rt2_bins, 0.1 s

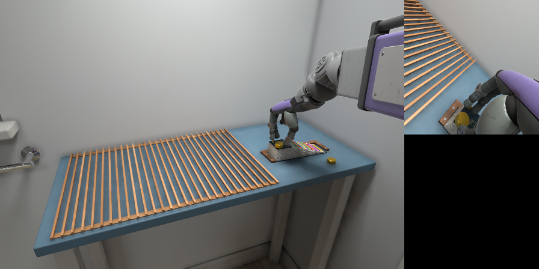R 652 -192 75, 0 0 -100, 99 16 0, 27, tips 15 27 122, 24 68 123, 6 68 123, -9 31 78, -18 32 70. Base. Camera 147 208 396, 84 -29 -45, -33 -94 -1

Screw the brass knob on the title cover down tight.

0 128 128 125 128 128 128 183 128 128 128 128 128 128 128 128 128 128 128 128 128 128 128 128 128 128
